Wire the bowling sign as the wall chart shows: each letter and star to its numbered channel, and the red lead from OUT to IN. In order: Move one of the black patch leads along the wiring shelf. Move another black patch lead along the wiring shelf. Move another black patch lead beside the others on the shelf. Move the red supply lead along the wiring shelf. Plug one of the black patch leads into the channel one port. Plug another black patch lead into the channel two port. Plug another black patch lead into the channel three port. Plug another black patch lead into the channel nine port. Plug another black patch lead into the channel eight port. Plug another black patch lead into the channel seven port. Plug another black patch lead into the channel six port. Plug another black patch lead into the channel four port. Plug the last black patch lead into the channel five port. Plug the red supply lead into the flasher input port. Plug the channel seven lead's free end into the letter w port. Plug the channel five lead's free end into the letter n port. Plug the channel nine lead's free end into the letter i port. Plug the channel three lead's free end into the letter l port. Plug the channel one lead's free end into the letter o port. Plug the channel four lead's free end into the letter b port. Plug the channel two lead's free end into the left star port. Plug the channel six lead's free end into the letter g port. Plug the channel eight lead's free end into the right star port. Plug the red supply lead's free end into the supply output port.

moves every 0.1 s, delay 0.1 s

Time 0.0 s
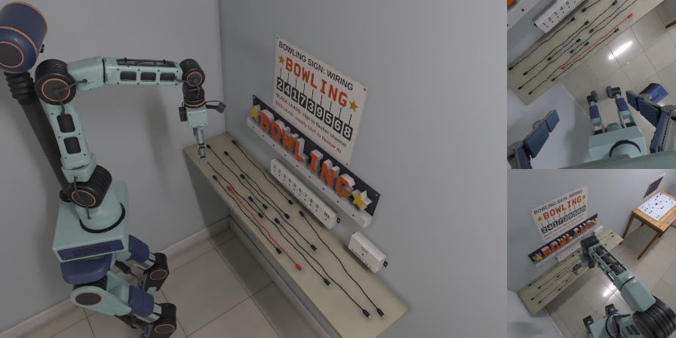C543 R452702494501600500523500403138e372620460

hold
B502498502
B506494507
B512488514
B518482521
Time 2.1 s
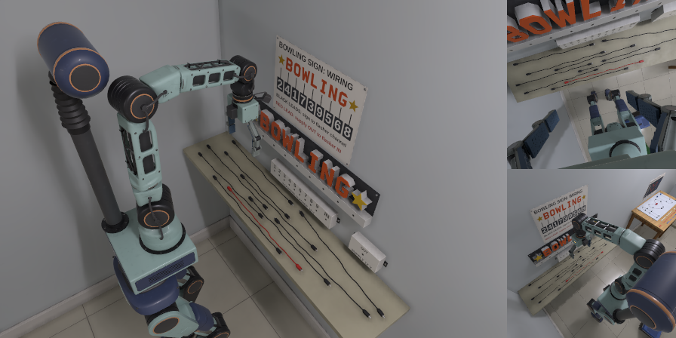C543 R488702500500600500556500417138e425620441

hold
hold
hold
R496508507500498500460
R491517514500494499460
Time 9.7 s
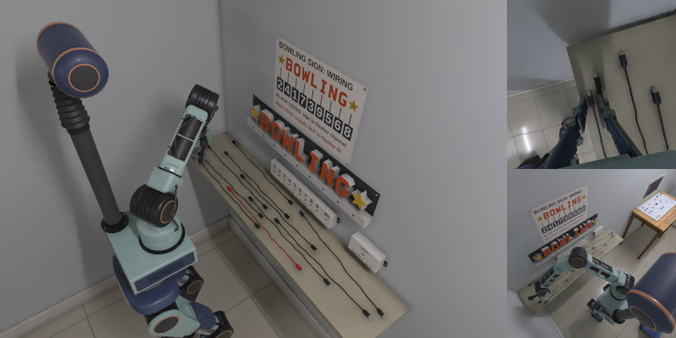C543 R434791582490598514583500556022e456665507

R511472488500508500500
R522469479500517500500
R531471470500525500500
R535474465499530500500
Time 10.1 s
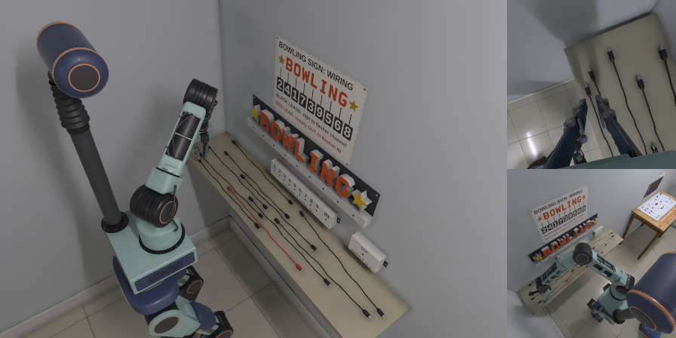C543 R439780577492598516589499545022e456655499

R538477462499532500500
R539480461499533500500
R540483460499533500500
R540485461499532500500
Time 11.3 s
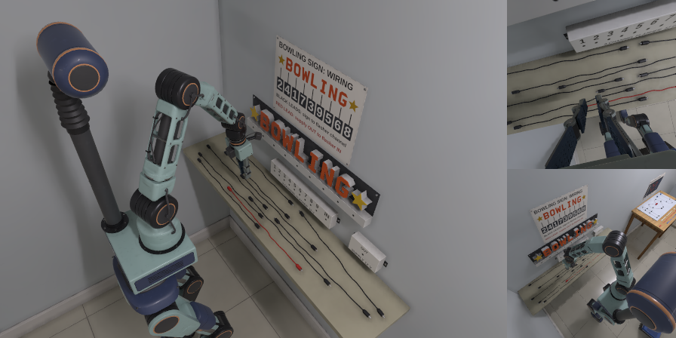C543 R491760524515598510553501415022e447629466

R542500458499532499500
R541502458499532499500
R541505458499533500500e516505500
R539507459499532500500
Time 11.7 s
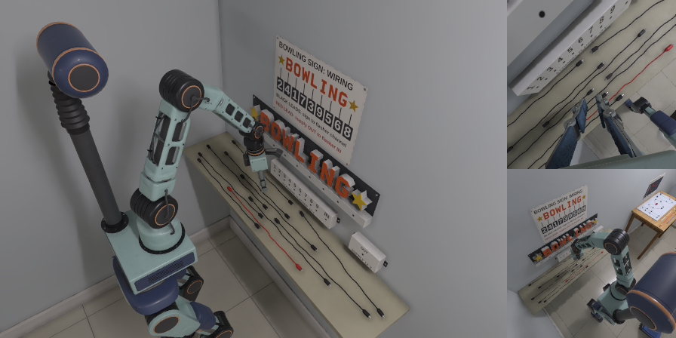C543 R510760506517598502506501400022e451630465

R539508459499532499500
R538510461500532499500
R538512461500533499500
R539515460499533499500
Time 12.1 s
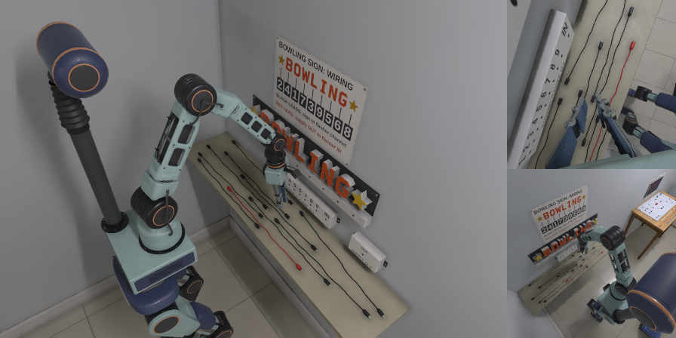C543 R527764488515599493458500409022e460634466

R538519461499529499500
R537522462500524500500
R532525467500514499500
R525526474
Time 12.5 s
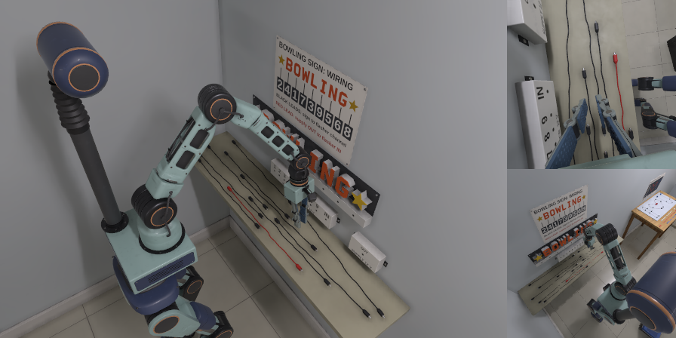C543 R546773469510599487421500439022e477646468

R516523484500500499500
R509519492
R503512496
hold
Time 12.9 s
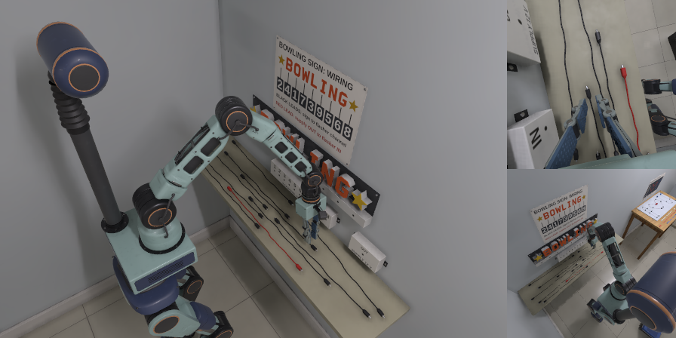C543 R552783462510599486420500440022e484652467

hold
hold
R504505501500505500500
R506511502500510500500
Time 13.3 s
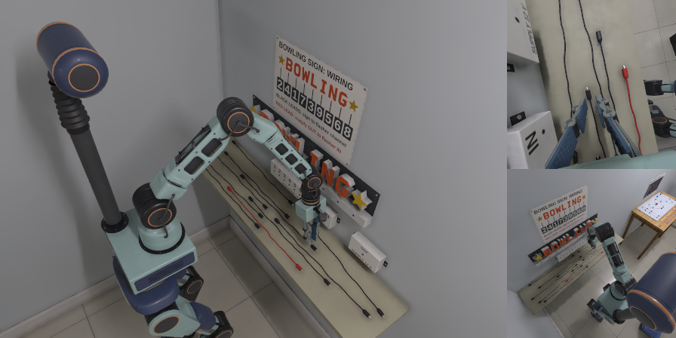C543 R552783462511598486420500440022e484652467

R505513502500507500500
R502512500
R501510498
R501509497
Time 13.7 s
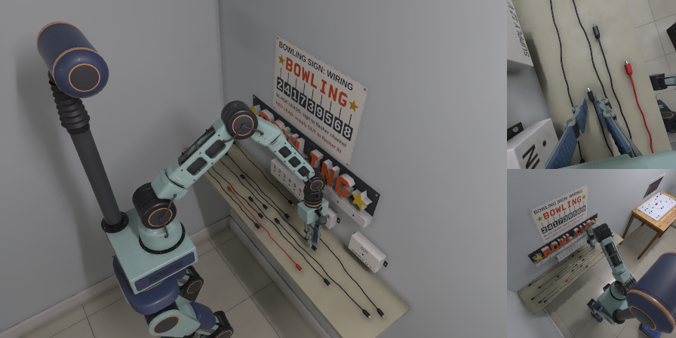C543 R554788463509598485415500448022e488657470

R501505498
hold
hold
hold
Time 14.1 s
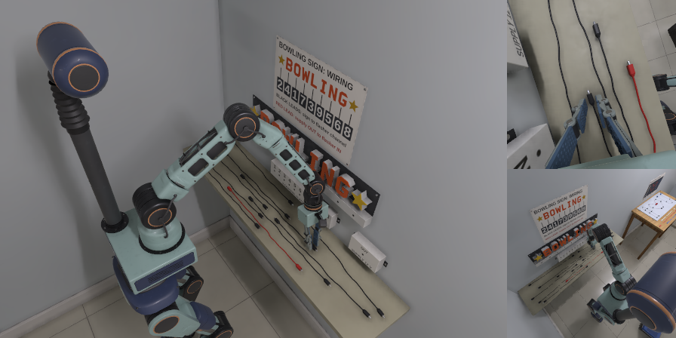C543 R554790462509598485415500448022e488658469

R501502499
R501504498
R501505497
R502505497
R500500500
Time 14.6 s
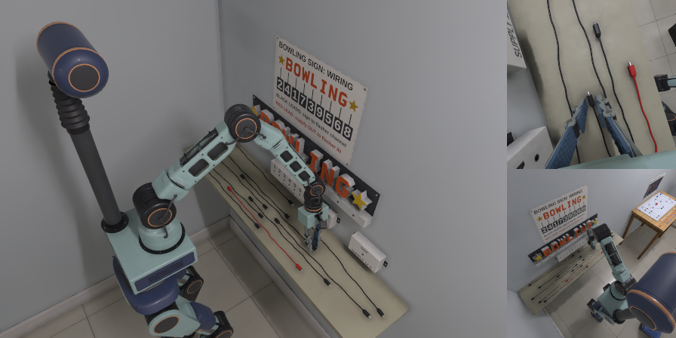C543 R555792461509598485415500448022e489659469

hold
hold
hold
hold
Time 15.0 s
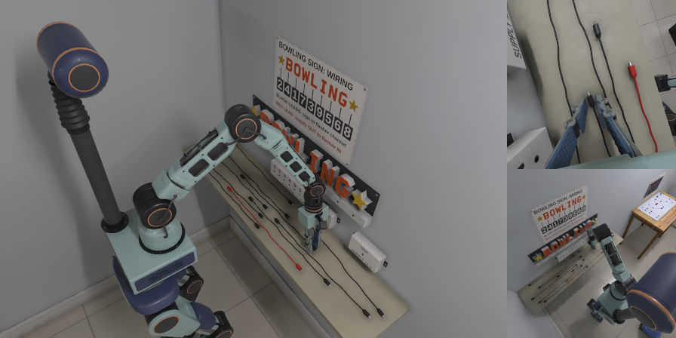C543 R555792461509598486415500448022e489659469

hold
R500500500500500500478
hold
hold
hold
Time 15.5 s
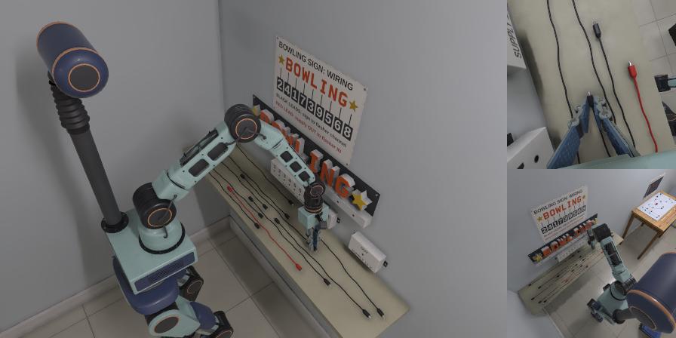C543 R555792461509598485415500448011e489659469

hold
hold
R501490498
R503478494
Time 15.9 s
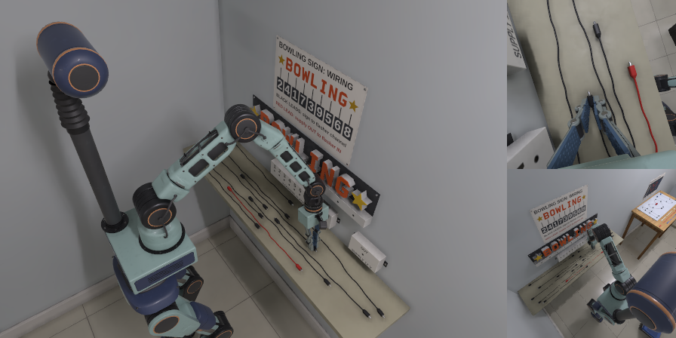C543 R555790461509598485415500448011e488658469

R510472481
R517473465
R526480453500499500500
R532488446500498500500
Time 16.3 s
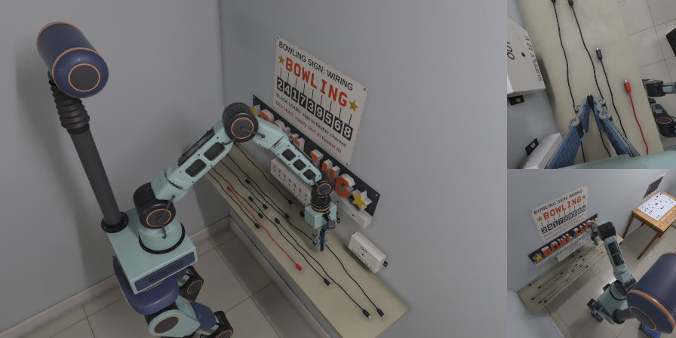C543 R561780450510598485415501447011e487653463

R536499445500498500500
R537507445500498500500
R538513447
R537516449500499499500
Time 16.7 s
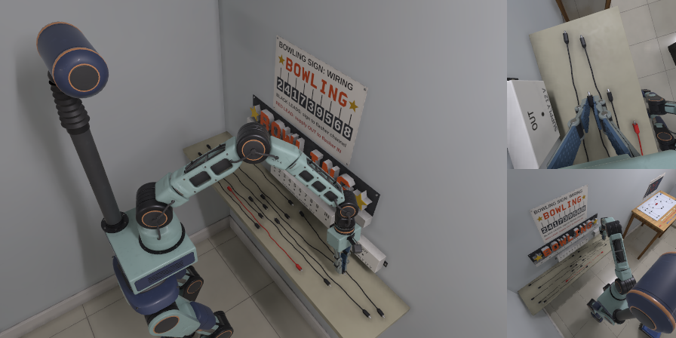C543 R578781423509599486417500445011e500664445

R533519456500499499500
R526519465
R518518476499499498500
R512516486
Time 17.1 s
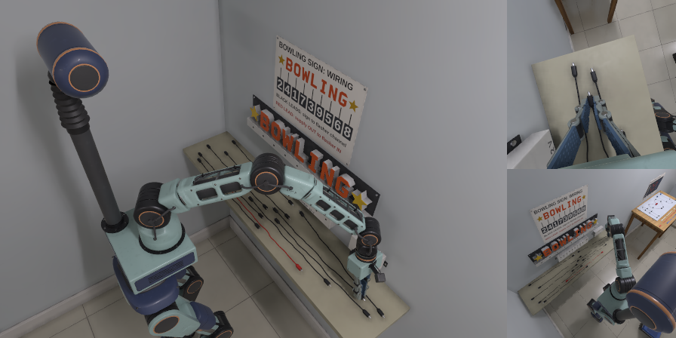C543 R589788408509599486417499444011e507677436

R506509494
hold
R500500500
hold
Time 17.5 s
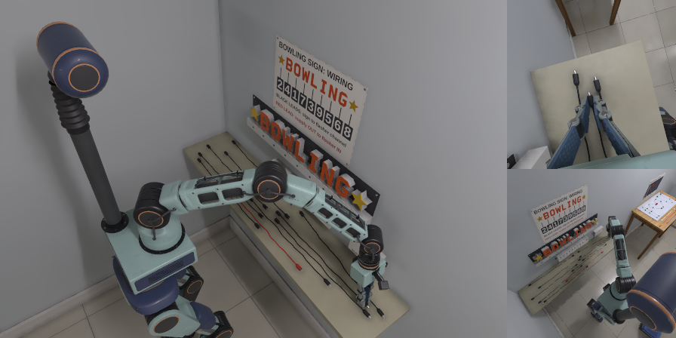C543 R591791405510598485418500443011e509682433

hold
hold
R500499500500500500514
R500500500500500500511
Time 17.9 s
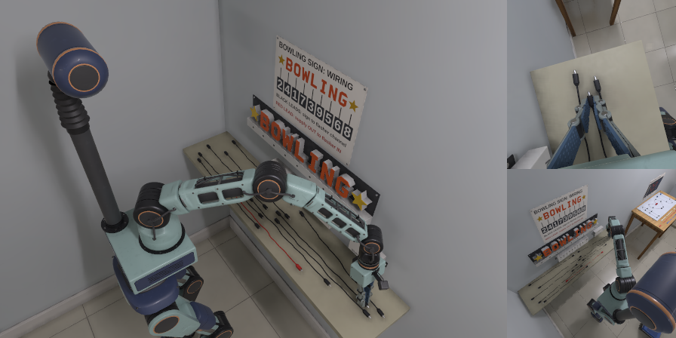C543 R591791405510598485418500443011e509682433

hold
hold
R500495500
R500486500
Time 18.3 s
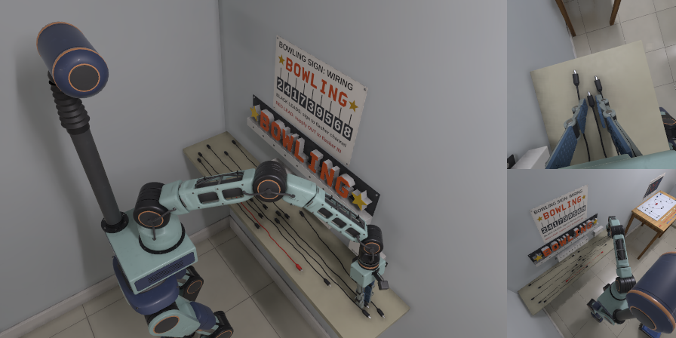C543 R591791405510598485418500443022e509682433

R494478504
R484475511
R474475520
R466479526
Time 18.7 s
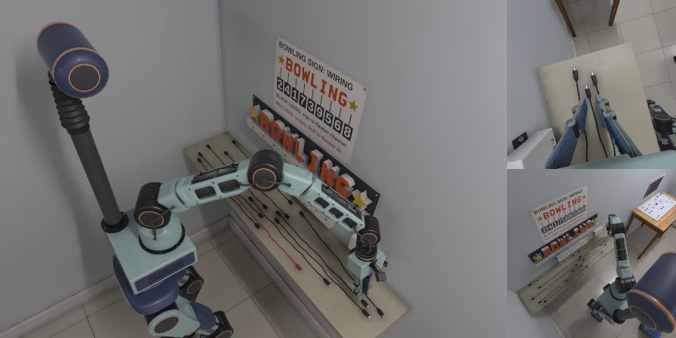C543 R585780410511598486418501443022e503669437

R460486529
R458492531
R461499528
R467506523
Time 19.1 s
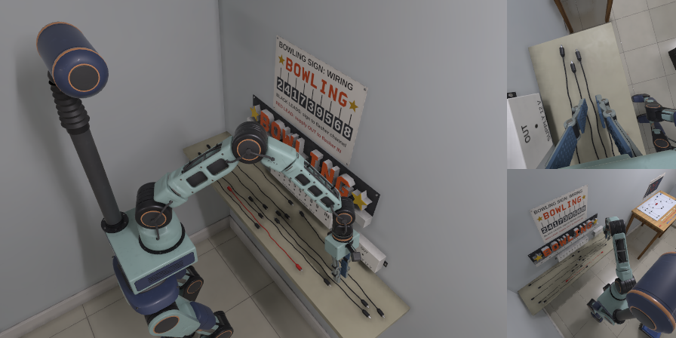C543 R570776421511598486418501443022e495656444

R478513516
R490517508
R497514502
R500506500
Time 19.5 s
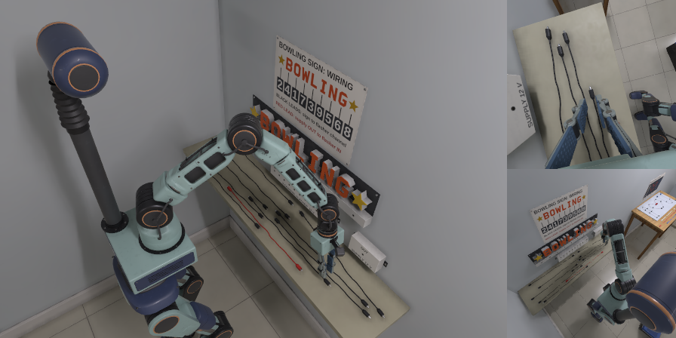C543 R561782427511598485418500443022e491653449

R500501500
hold
hold
R500506498500501500497
R500511497500503500500
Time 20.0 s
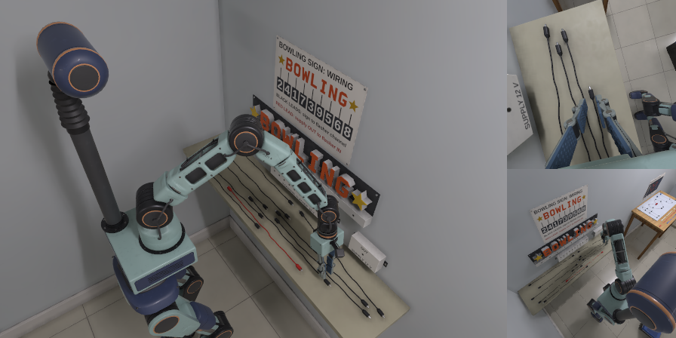C543 R561784427510598485417500444021e493654449

R500513498
R500512499
R501511499
R502509498
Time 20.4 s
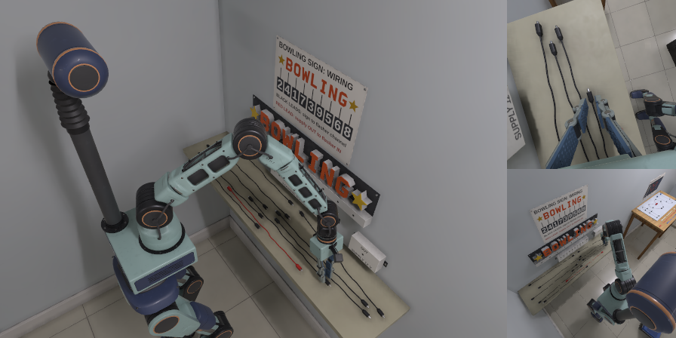C543 R562789426510598485416500446019e495658449

R501505498
hold
hold
hold
R500501499
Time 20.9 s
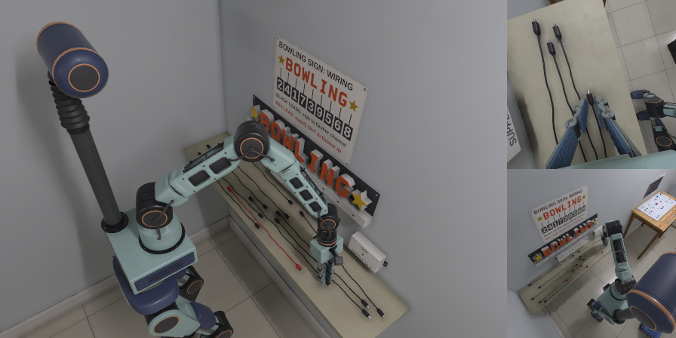C543 R562791425510598485416500446019e496659449

R501503498
R501504497
R502504497
R502504497
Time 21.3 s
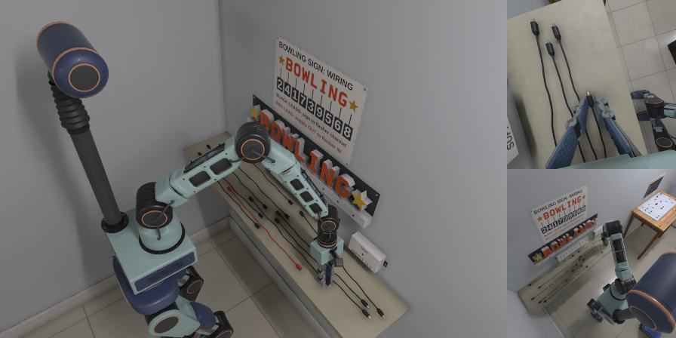C543 R562792425510598485416500446019e497660448

R500500500
hold
hold
hold
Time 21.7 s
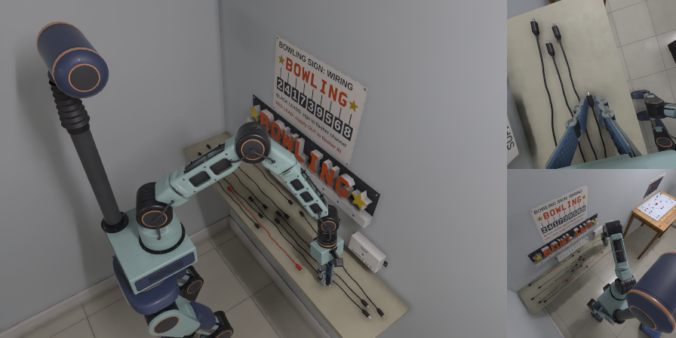C543 R562792425510598485416500446019e496659448

hold
hold
R500500500500500500481
hold
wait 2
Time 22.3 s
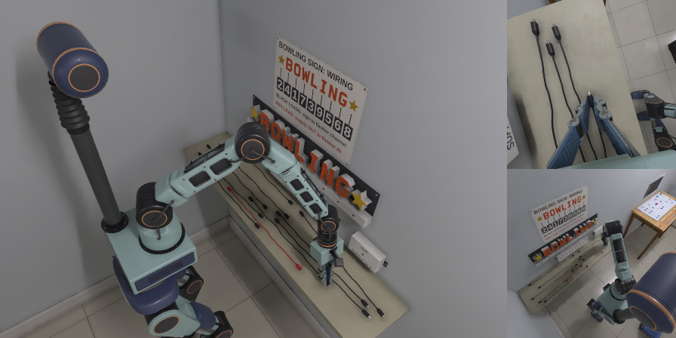C543 R562792425510598485416500446011e496659448

hold
hold
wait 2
R501491499
R503481496
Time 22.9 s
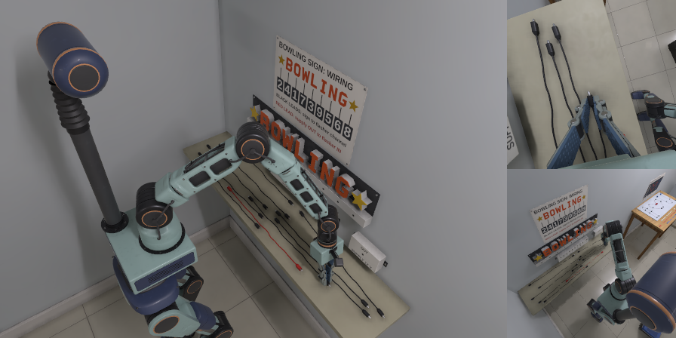C543 R562791425510598485416500446011e496659448

R510479484
R518485470500499501500
R526494459
R528503456500499500500
